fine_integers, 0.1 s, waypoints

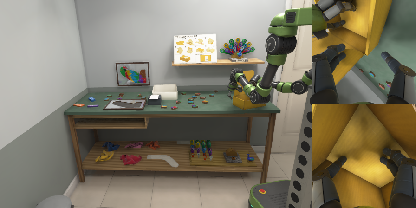R 613 -26 18, 1 3 -100, -79 61 1, 82, tips 0 -51 145, 12 51 146, -12 46 146. L 624 141 112, 40 -52 -75, -4 81 -59, 85, tips 0 51 145, 12 -51 146, -12 -52 146. Base. Camera -1052 1170 703, 93 -17 -33, -20 -98 -4
61252,-2620,1841,-13706,28073,362,8232,0,-5101,14458,1151,5095,14603,-1152,4587,14640,62414,14128,11189,-2372,26195,-8355,8501,0,5092,14534,1151,-5069,14608,-1152,-5170,14632,0,0,0

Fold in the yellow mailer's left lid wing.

60845,-2675,143,-13833,28197,591,8172,0,-4994,14582,1151,4896,14679,-1152,4883,14708,61123,17831,10981,-2683,26359,-8473,8454,0,5088,14539,1151,-5057,14586,-1151,-4992,14635,-13,12,-4
